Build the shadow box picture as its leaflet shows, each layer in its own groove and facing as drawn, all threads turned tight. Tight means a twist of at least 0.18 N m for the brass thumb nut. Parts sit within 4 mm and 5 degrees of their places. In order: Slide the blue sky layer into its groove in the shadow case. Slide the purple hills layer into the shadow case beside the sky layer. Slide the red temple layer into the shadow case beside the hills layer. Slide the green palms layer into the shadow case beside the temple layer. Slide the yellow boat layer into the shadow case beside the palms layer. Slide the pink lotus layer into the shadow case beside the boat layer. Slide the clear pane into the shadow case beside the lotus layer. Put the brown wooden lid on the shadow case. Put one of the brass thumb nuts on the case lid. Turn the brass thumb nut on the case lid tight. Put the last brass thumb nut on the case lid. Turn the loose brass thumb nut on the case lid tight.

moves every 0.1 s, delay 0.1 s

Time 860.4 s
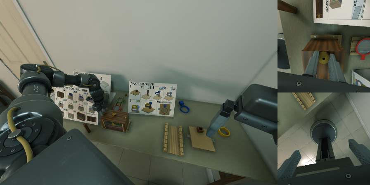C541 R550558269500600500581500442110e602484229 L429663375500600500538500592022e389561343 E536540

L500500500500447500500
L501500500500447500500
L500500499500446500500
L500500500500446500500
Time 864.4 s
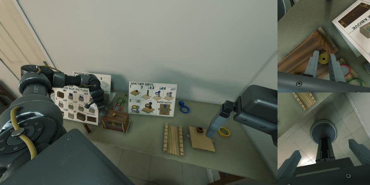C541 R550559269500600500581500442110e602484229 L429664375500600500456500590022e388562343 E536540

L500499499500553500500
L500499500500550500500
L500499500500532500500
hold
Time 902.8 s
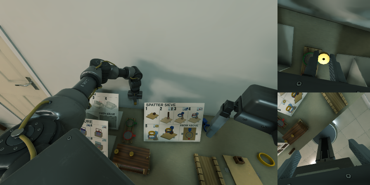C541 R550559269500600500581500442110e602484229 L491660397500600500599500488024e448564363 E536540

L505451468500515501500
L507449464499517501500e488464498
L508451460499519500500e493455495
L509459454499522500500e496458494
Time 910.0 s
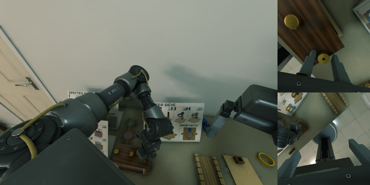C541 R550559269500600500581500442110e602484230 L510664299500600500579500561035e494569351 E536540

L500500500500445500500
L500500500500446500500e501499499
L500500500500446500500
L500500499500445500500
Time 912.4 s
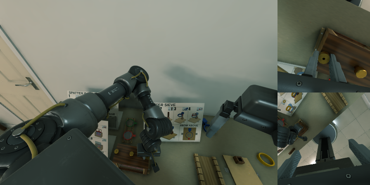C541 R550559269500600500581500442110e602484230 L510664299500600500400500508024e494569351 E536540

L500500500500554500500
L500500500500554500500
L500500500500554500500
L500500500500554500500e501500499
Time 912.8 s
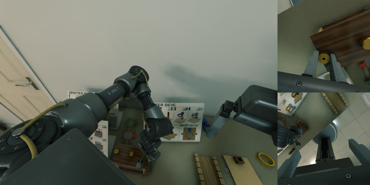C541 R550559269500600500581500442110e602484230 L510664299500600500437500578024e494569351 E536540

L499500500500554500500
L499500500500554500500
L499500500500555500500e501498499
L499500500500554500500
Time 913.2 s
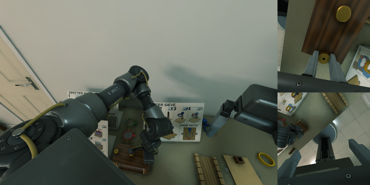C541 R550558269500600500581500442110e602484230 L510664298500600500513500599024e494569351 E536540

L499500500500554500500
L499500500500555500500
L500500500500555500500e501498500
L500500500500555500500
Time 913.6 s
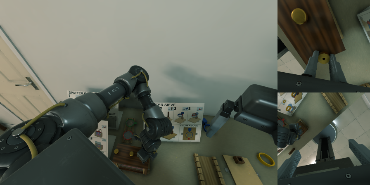C541 R550559269500600500581500442110e602484230 L510664298500600500575500567024e494569351 E536540

L500500501500555500500
L500500501500555500500
L500500500500555500500e501499499
L500500500500550500500
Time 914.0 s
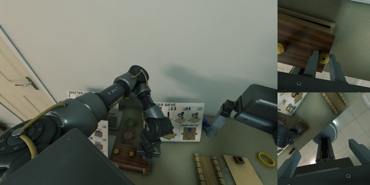C541 R550558269500600500581500442110e602484230 L510664299500600500598500480024e494569351 E536540

L500500500500531500500
hold
hold
L500500500500500500500
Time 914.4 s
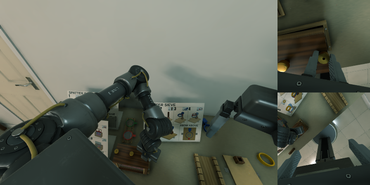C541 R550559269500600500581500442110e602484230 L510664299500600500584500446024e494568351 E536540

L500500500500496500512
L500500500500478500500
L500500500500457500500
L500500500500447500500e502497499
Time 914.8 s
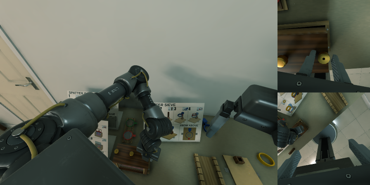C541 R550559269500600500581500442110e602484230 L510664299500600500594500466036e494569351 E536540

L500500500500447500500
L500500500500446500500
L500500500500446500500
L500500500500446500500
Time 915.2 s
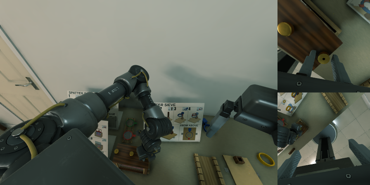C541 R550559269500600500581500442110e602484230 L510664299500600500589500545036e494568351 E536540

L500500500500446500500
L499500500500445500500e502498498
L500499499500446500500
L500499499500447500500
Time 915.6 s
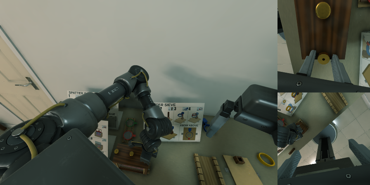C541 R550558269500600500581500442110e602484229 L510664299500600500529500596036e494568351 E536540

L500500500500446500500
L500500500500445500500
L500500500500445500500
L500500500500446501500e502498499
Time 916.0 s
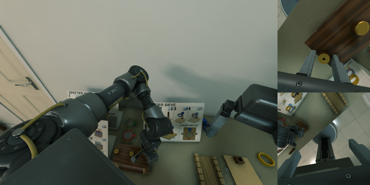C541 R550558269500600500581500442110e602484229 L510664298500600500450500587036e494569351 E536540

L500500500500446501500
L500500500500446500500
L500500500501446500500
L500500500501447500500e503499499
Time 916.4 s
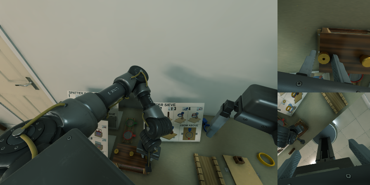C541 R550559269500600500581500442110e602484230 L510664299500600500403500524036e493569351 E536540

L500500499500446500500
L500500500500446500500
L499500500500445500500e500499500
L500500500500445500500
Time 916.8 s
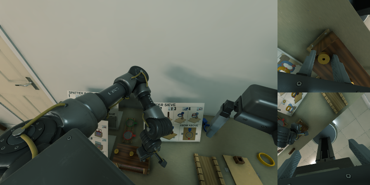C541 R550559269500600500581500442110e602484230 L510664299500600500416500446036e494569351 E536540

L500499500500454500464
L500500500500490500500
L500500500500531500500
L500500500500551500500e501498500
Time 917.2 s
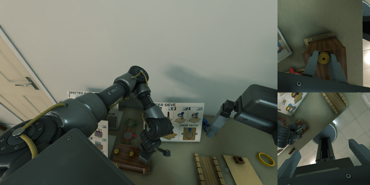C541 R550559269500600500581500442110e602484230 L510664299500600500440500420024e494569351 E536540

L500500500500554500500
L500500500500554500500
L500500500500555500500
L500500500500554500500e502498498
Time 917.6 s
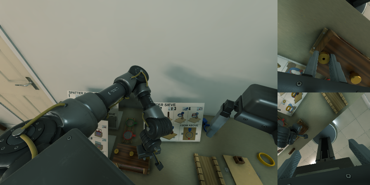C541 R550558269500600500581500442110e602484229 L510664299500600500401500488024e494569351 E536540

L500500500500554500500
L500500500500554500500
L500500500500554500500
L500500500500555500500
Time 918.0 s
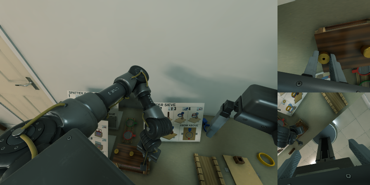C541 R550559269500600500581500442110e602484230 L510664299500600500423500564024e494569351 E536540

L500500500500555500500e502498498
L500500500500554500500
L500500500500554500500
L500500500500554500500
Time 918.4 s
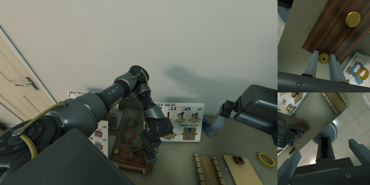C541 R550559269500600500581500442110e602484230 L510664299500600500493500600024e494569351 E536540

L500500500500555500500e501498500
L500500500500554500500
L500500500500554500500
L500500500500554500500
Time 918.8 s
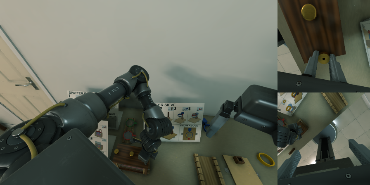C541 R550559269500600500581500442110e602484230 L510664299500600500568500573024e494568351 E536540

L500500500500554500500
L500500500500554500500e502497499
L500500500500554500500
L500500500500554500500
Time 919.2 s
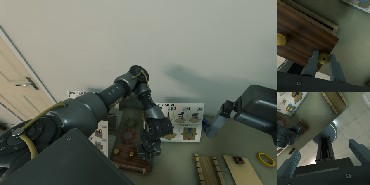C541 R550559269500600500581500442110e602484230 L510664299500600500600500501024e494568351 E536540

L500500500500551500500
L500500500500532500500
L500500500500512500500
hold
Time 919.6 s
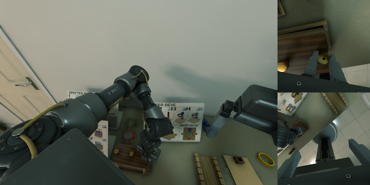C541 R550559269500600500581500442110e602484230 L510664299500600500584500446024e494569351 E536540

hold
L500500500500477500512
L500500500500454500500e502497499
L500500500500446500500
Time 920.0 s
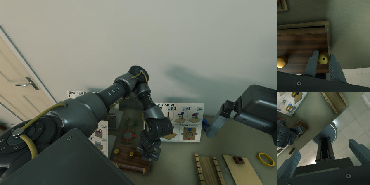C541 R550559269500600500581500442110e602484230 L510664299500600500594500466024e494569351 E536540

L500500500500446500500
L500500500500446500500
L500500500500446500500
L499500500500445500500
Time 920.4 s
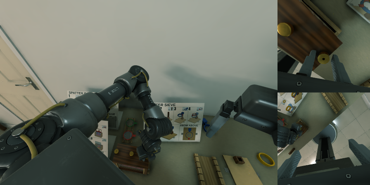C541 R550559269500600500581500442110e602484230 L510664299500600500590500544036e494569351 E536540

L499500499500446500500e502498499
L500500499500447500500
L501499500500446500500
L500499500500446500500
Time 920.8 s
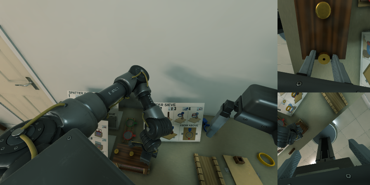C541 R550559269500600500581500442110e602484230 L510664298500600500529500596036e494568351 E536540

L499500500500446500500
L500500500500446500500e501499499
L500500500500446500500
L500500500500446501500
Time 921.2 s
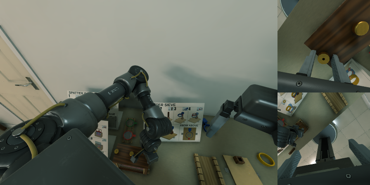C541 R551559269500600500581500442110e602484230 L510664298500600500460501592036e494569351 E536540

L500500500500445501500
L500500500501445500500e503499499
L500500500501446500500
L500500499500446500500
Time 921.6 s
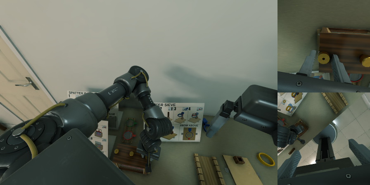C541 R550559269500600500581500442110e602484230 L510664299500600500403500524036e494569351 E536540

L500500499500446500500
L500500500500446500500e500498501
L500500500500446500500
L500500500500445500500
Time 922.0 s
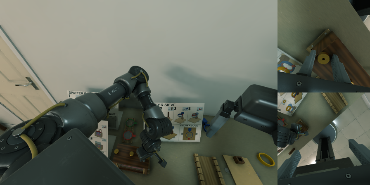C541 R550559269500600500581500442110e602484230 L510664299500600500416500446036e494569351 E536540

L500500500500453500464
L500500500500491500500
L500500500500531500500e501498500
L500500500500550500500
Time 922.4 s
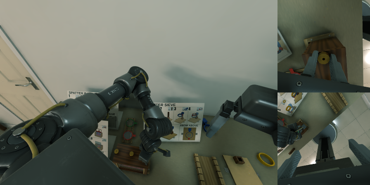C541 R550559269500600500581500442110e602484230 L510664299500600500440500420024e494570351 E536540

L500500500500554500500
L500500500500554500500
L500500500500554500500e502499498
L500500500500555500500
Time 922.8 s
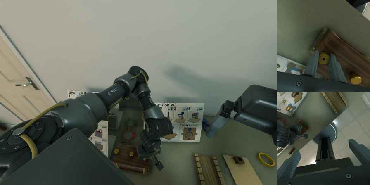C541 R550559269500600500581500442110e602484230 L510664299500600500401500487023e494570351 E536540

L500500500500555500500
L500500500500554500500
L500500500500555500500e501498500
L500500500500555500500
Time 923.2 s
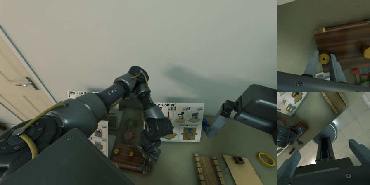C541 R550559269500600500581500442110e602484230 L510664299500600500423500564023e494569351 E536540

L500500500500554500500
L500500500500554500500
L500500500500554500500e501497501
L500500500500554500500
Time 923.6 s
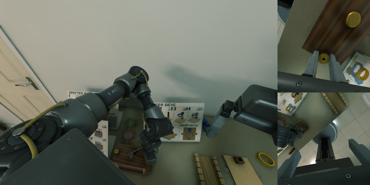C541 R550559269500600500581500442110e602484230 L510664299500600500493500600023e494569351 E536540

L500500500500555500500
L500500500500555500500
L500500500500554500500
L500500500500554500500e502497499
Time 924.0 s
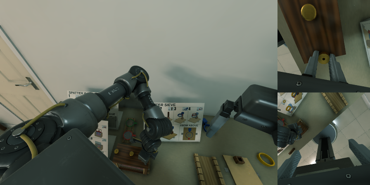C541 R550559269500600500581500442110e602484230 L510664299500600500568500573023e494569351 E536540

L500500500500554500500
L500500500500554500500
L500500500500554500500
L500500500500554500500
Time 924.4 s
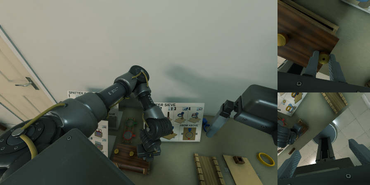C541 R550559269500600500581500442110e602484230 L510664299500600500600500502022e494569351 E536540

L500500500500551500500e500498501
L500500500500532500500
hold
hold
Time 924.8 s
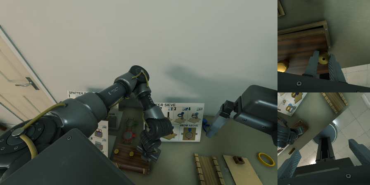C541 R550559269500600500581500442110e602484230 L510665299500600500584500446022e494569351 E536540

hold
L500500500500478500513
L500500500500455500500
L500500500500446500500
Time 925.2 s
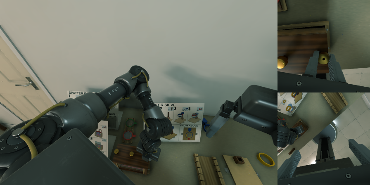C541 R550559269500600500581500442110e602484230 L510665299500600500594500466022e494569351 E536540

L500500499500446500500e502498500
L499500499500446500500
L499499500500446500500
L500499500500446500500
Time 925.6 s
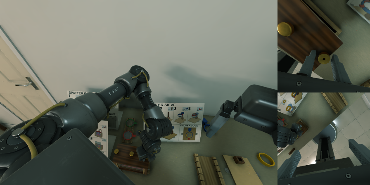C541 R550559269500600500581500442110e602484230 L510664298500600500590500544035e495569351 E536540

L500500500500445500500
L500500500500446500500e501498500
L500500500500446500500
L500500500500446500500
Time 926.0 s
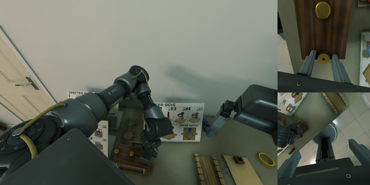C541 R551559269500600500581500442110e602484230 L510664299500600500529500596035e494569351 E536540

L500500500500446500500
L500500500500445500500
L500500500500446500500e501499499
L500500499500446500500
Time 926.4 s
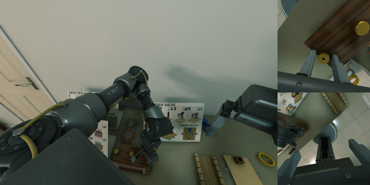C541 R550559269500600500581500442110e602484230 L510664299500600500460500591035e493569351 E536540

L500500499500445500500
L500500500500446500500
L500500500500446500500e501498500
L500500500500446501500
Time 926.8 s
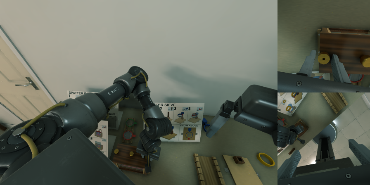C541 R550559269500600500581500442110e602484230 L510664299500600500403500524035e493570351 E536540

L500500500500445501500
L500500500500446500500
L500500500501446500500
L499500500500446500500e502498498
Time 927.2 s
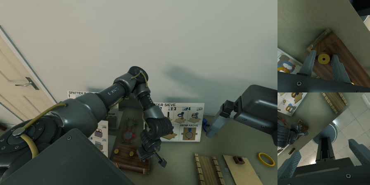C541 R550559269500600500581500442110e602484230 L510665299500600500416500446035e493570351 E536540

L500500499500453500464
L500499500500491500500
L500499500500531500500
L500500500500550500500
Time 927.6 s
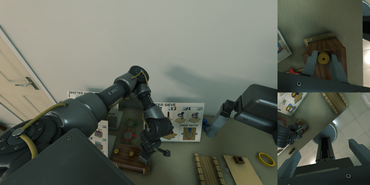C541 R550558269500600500581500442110e602484230 L510664299500600500440500420025e494569351 E536540

L500500500500555500500
L500500500500554500500e501498500
L500500500500554500500
L500500500500555500500
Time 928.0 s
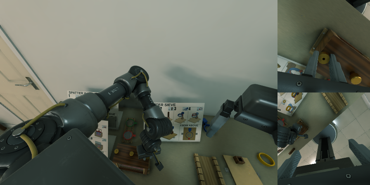C541 R551558269500600500581500442110e602484230 L510664299500600500401500488024e494569351 E536540

L500500500500554500500
L500500500500553500500e501498500
L500500500500554500500
L500500500500554500500
